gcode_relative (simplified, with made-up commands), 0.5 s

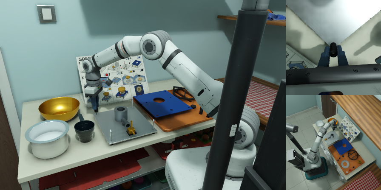R 536 480 67, 0 -1 -100, -92 39 0, 17. Base. Camera -451 436 585, 89 -18 -42, -19 -98 3

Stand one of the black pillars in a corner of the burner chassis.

G91 G1 X0.0 Y0.1 Z-16.4 A0.2 B0.1 C0.0 S12.6
